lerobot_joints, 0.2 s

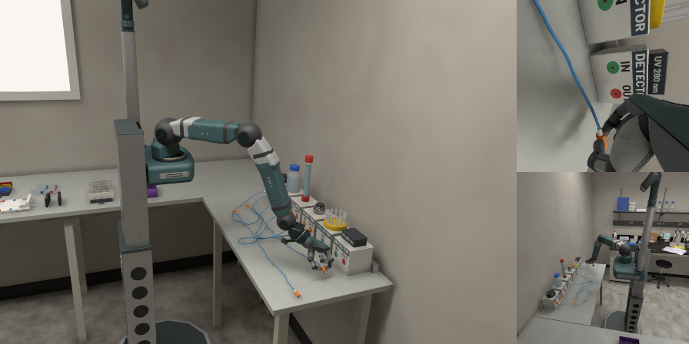R joints 42 78 80 -31 -55, 548 -465 44, -1 -65 -76, 100 -2 0, 2, tips 19 34 107, 18 58 108, 7 44 64. Torso joints 859. Camera -189 -1581 897, 35 87 -34, 93 -36 4
{"j1.pos": 42.0, "j2.pos": 78.1, "j3.pos": 79.9, "j4.pos": -31.0, "j5.pos": -54.9, "grip.pos": 2, "thumb_x.pos": 18.8, "thumb_y.pos": 33.6, "thumb_z.pos": 106.7, "index_x.pos": 18.2, "index_y.pos": 57.8, "index_z.pos": 108.2, "middle_x.pos": 6.7, "middle_y.pos": 43.8, "middle_z.pos": 63.7, "t1.pos": 859.3}

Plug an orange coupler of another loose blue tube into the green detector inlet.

{"j1.pos": 42.0, "j2.pos": 77.2, "j3.pos": 80.9, "j4.pos": -31.0, "j5.pos": -54.9, "grip.pos": 0, "thumb_x.pos": 18.8, "thumb_y.pos": 45.9, "thumb_z.pos": 99.4, "index_x.pos": 21.4, "index_y.pos": 44.8, "index_z.pos": 100.1, "middle_x.pos": 6.7, "middle_y.pos": 43.7, "middle_z.pos": 63.5, "t1.pos": 859.3}
